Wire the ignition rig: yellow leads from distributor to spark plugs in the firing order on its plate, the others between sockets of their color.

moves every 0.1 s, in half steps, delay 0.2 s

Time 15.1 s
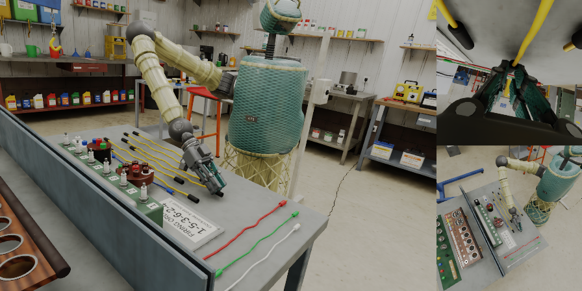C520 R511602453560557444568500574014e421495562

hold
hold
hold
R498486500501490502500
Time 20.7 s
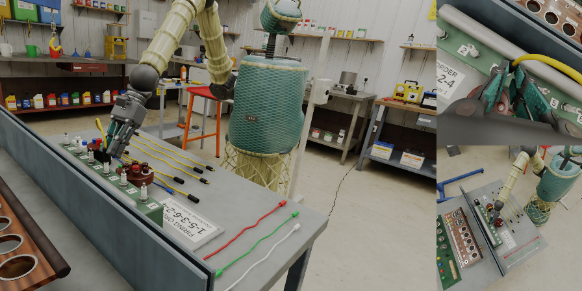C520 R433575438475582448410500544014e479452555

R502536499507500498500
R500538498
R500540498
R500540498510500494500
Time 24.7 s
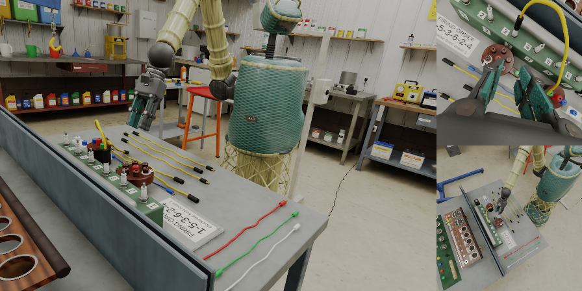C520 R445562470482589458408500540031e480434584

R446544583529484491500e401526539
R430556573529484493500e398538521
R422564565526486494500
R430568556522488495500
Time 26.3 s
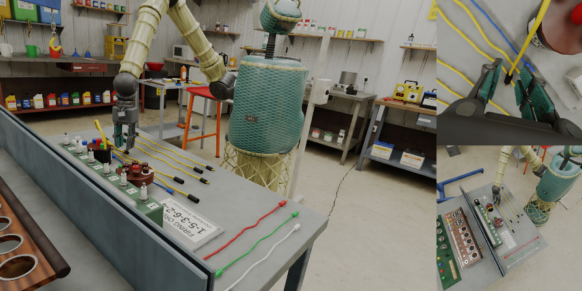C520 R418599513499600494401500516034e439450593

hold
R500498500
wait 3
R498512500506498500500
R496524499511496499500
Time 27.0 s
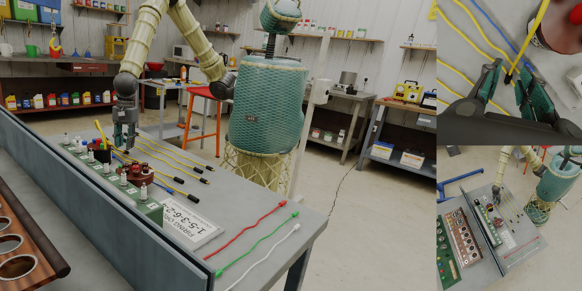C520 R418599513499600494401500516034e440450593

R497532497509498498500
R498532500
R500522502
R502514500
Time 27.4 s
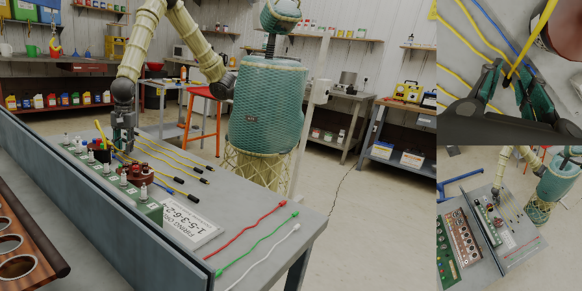C520 R418604512500600500401500515034e438454588

hold
R500502500
R500500500500500500466
hold
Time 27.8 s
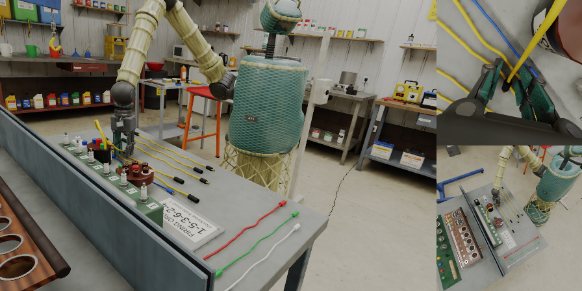C520 R418607512500600500401500515034e437455586

hold
hold
hold
hold
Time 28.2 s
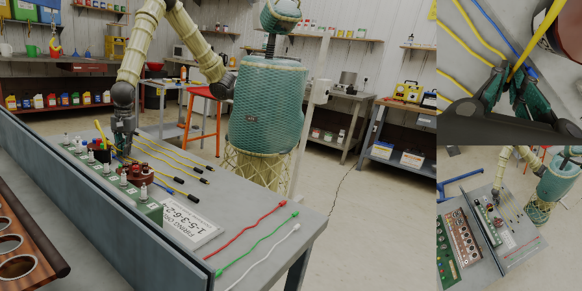C520 R418607512500600500401500515013e437456586

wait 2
R500488500
R502474500e501490519
R502460500e503484528
R502454500
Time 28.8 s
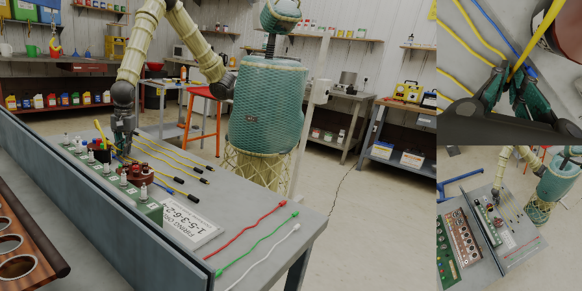C520 R417605512500600500401500515013e438455586

R500468500
hold
hold
hold
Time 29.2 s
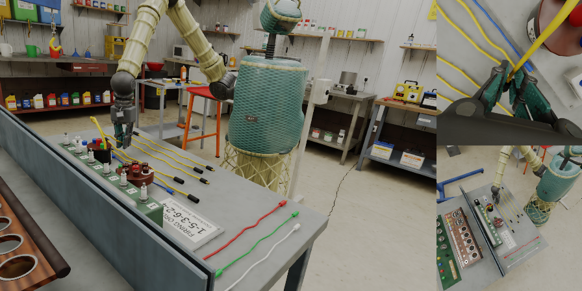C520 R418598513500600500401500515013e439452592

hold
hold
R502500500
hold
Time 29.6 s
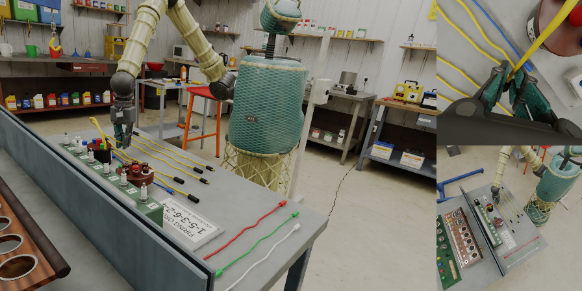C520 R418598512500600500401500515013e439452592

R502500500
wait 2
R504486499498502508500
R507472496498506516500
R518454492497510528500e595450477
R530444487496512538500e621444469
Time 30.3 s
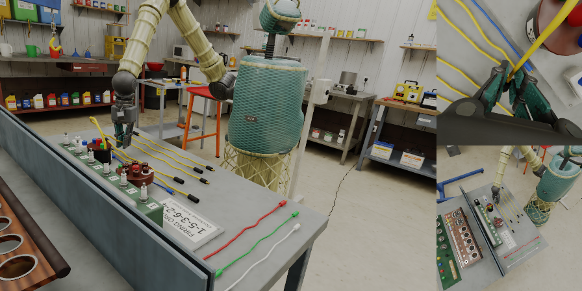C520 R418597512497600499401497516013e441450591

R539448483495514542500e646448453
R545456476495516542500e659462442
R553460470495514542500e666478439
R563462462493514542500e666490441
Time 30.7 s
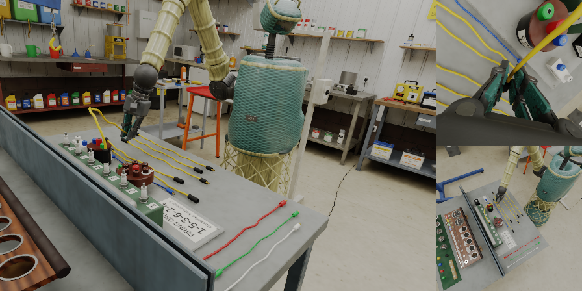C520 R424586509469595498408471526013e466439584

R571466450488512538500e645500450
R576470435479508532500e603506469
R577476425471502524500e562506483
R572478419466498518500e540506488
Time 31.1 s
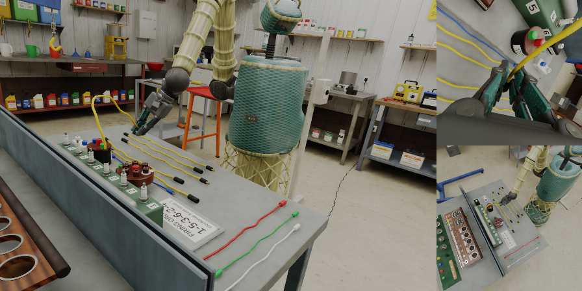C520 R439578499442582496423448537013e500436571

R563482415460498510500e519506488
R549484413454496503500e485506492
R528486416449494497500e443506496
R506488419446494492500e408510497
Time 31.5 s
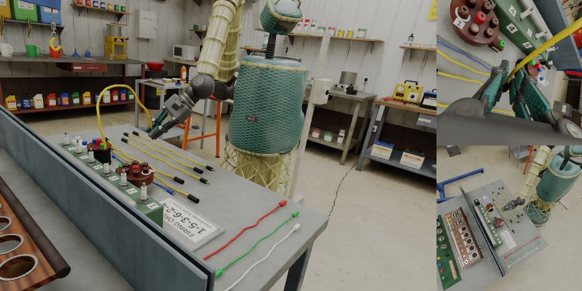C520 R453574481433570475430450551013e510438568

R493492422445494490500e404518490
R484496424449496491500e410528481
R475498430456500493500
R461504436467500494500
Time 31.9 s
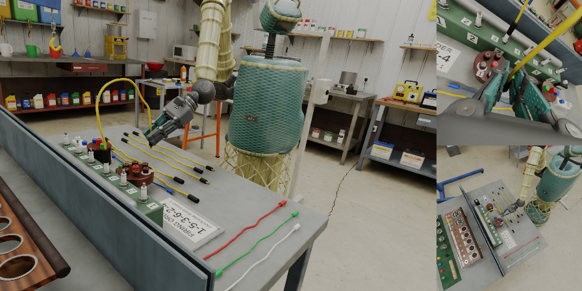C520 R455571463437558448426476563013e495440566

R453510443474500496500
R453512451481502495500
R458510460484502496500
R470506474
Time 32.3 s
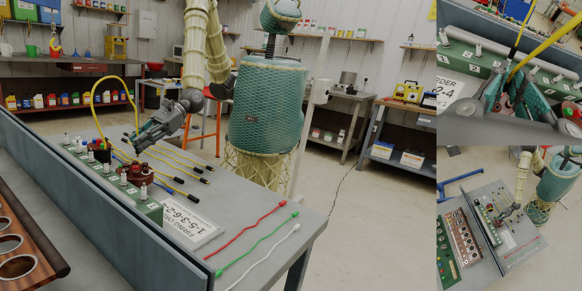C520 R447572449439547436425495566013e479449560

R481504487496500501500e486514490
R491502494e497506495
R498502500498500500500e499502498
hold
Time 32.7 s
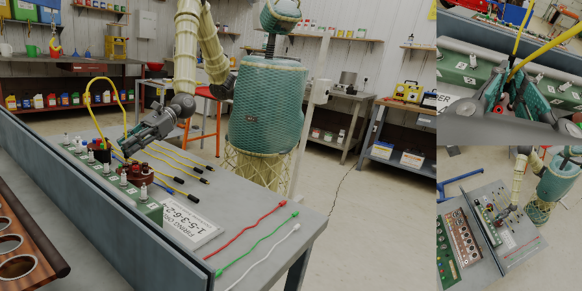C520 R442574444440543433426499567013e471454557

hold
hold
hold
R500504498502502499500
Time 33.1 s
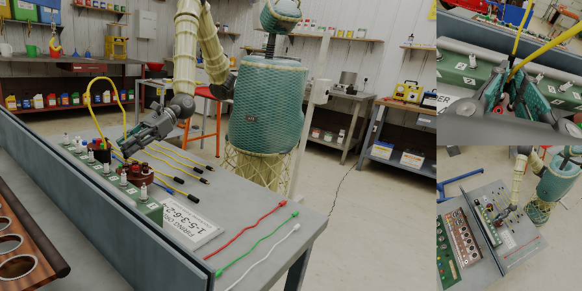C520 R442574444440543433426500567013e471454557

R500510498
R500518500
R500522500
R500522500
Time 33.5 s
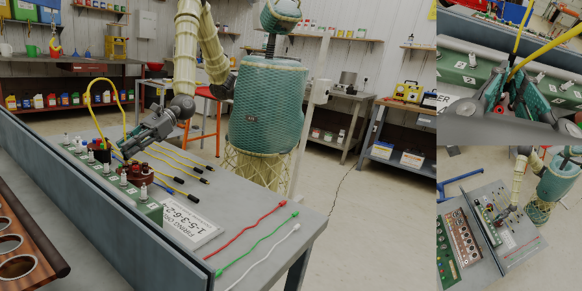C520 R442576444439544434426500567013e471455556

R500520500
R500512500
hold
hold
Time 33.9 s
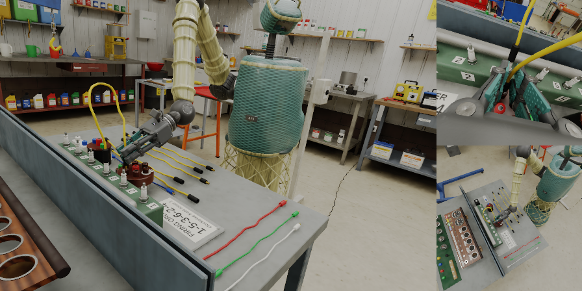C520 R442579444439544434426500567013e470457554

hold
R502502500
R502506500
R500512500
R500516500502500499500
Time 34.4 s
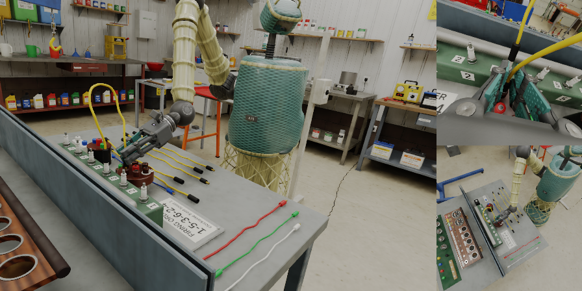C520 R442580444439544434426500567013e469458554

R500518500
R500522500
R500524498
R500522498503500497500
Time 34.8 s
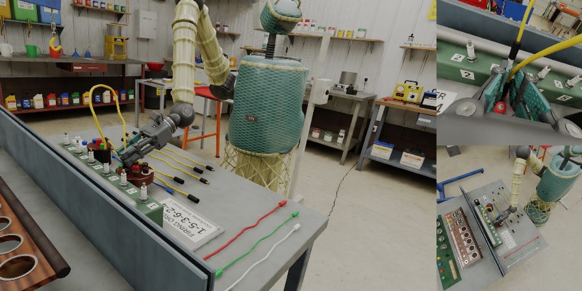C520 R442582444439544434426500568013e469459553

R502526499
R502528499
R500530498
R500532498505498497500
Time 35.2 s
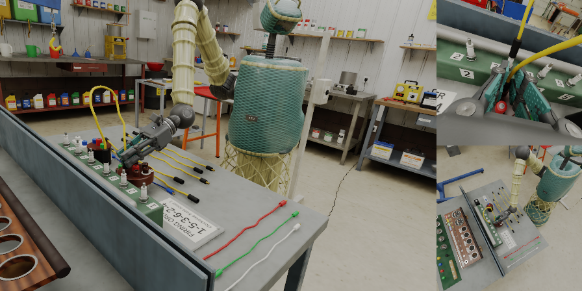C520 R442583444439543434427500568013e468460552

hold
hold
R499500496
R500496498
hold
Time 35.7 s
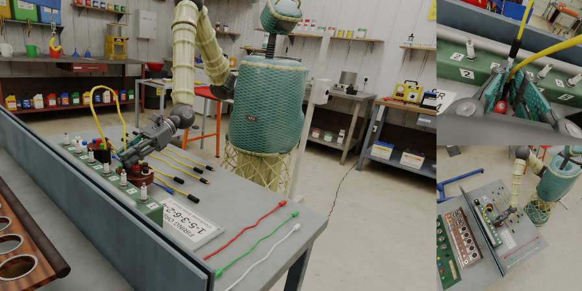C520 R442583444439543434426500568013e468460552

hold
R502496499
R500500500
hold
hold
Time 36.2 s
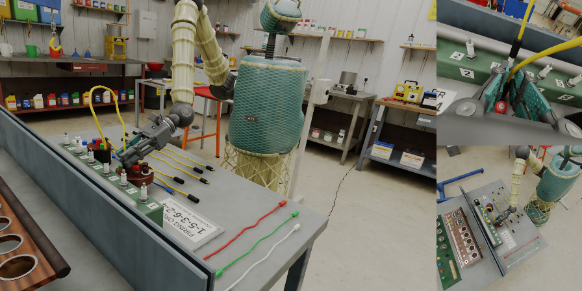C520 R441582444440545434426499567013e468459553

hold
R502500500500500500510
R502500500500500500508
hold
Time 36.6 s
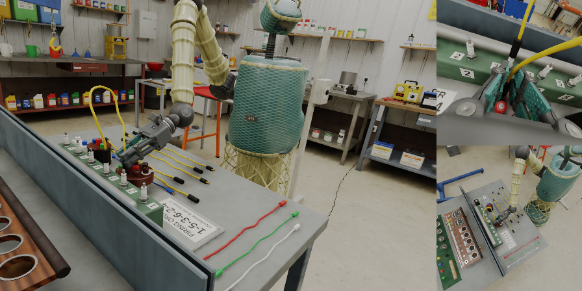C520 R441582444440545434426500567013e468459553

hold
hold
hold
hold
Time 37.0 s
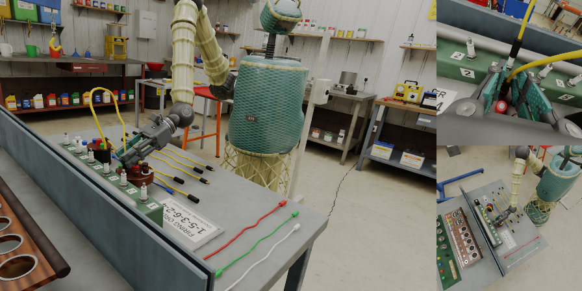C520 R442583444440545434426500567021e468459553

hold
R505494505
R513490514
R522486526
R532482535500500500503
R542478546
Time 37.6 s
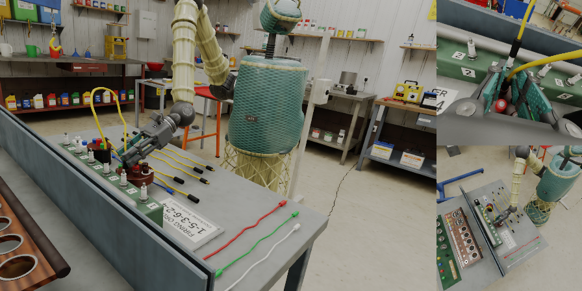C520 R443582445440545434426500567021e469458554

R550474554500502498500e533462531
R552472557503504497500
R550476554508508494505
R539488543517518484500
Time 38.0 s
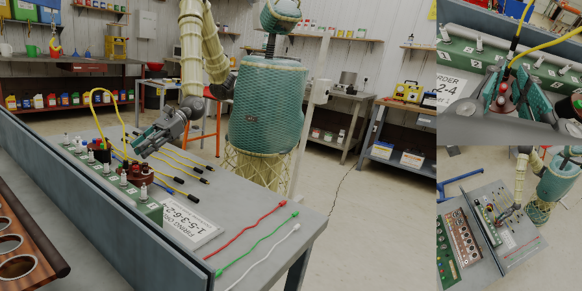C520 R451577455440546434426500567024e473451560

R529498530525526475503e536474522
R522506518527532468500e469500515
R518512511528536462500e409526510
R510520509528538456500e396540504
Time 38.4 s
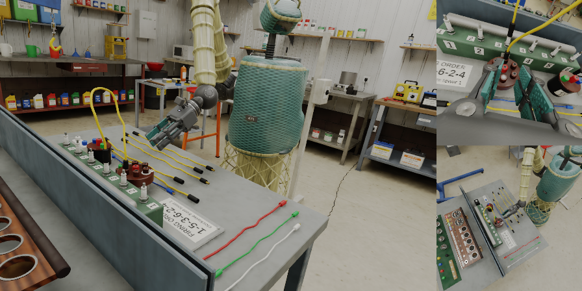C520 R460574465439559447435500576032e481444566

R511520507527538451500e403548498
R515516506524540448500e403552498
R515516506520540447503e401558499
R511520507514540446503e401564506
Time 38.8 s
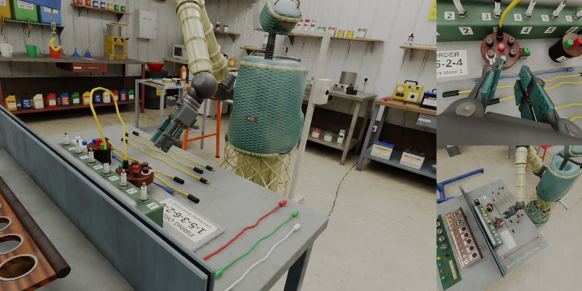C520 R463577467451584477458500591032e462451568

R511518505510542445503e402566512
R513516505506542444500e402568518
R514516503502540443500e402570527
R512518503498540444500e404572537
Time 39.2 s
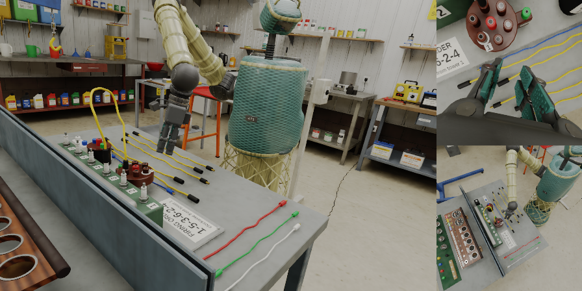C520 R466581469483599498488500599035e442463569

R510516502493542445500e403574548
R510516502490542444500
R510516501485542445500
R510516501480540448500
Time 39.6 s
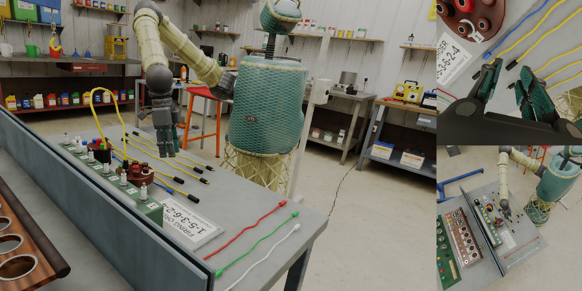C520 R469584470523597495519500598035e422478577

R510518502477540451500e417588576
R511526505476538455500e424594571
R515534506477532461500e438592558
R519542507481526470500e455580540
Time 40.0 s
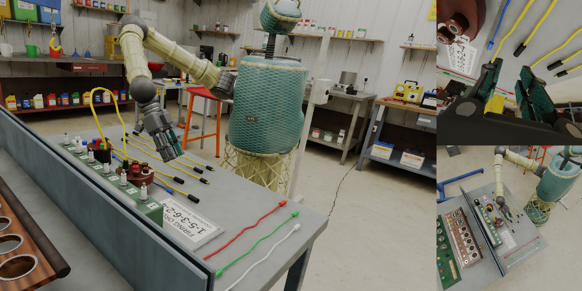C520 R472588470553580471547500588035e404494591

R520546509485520478500e466572527
R516540508489514487500e475558518
R509528504492508492500e485540509
R503514503495504495500e492520506
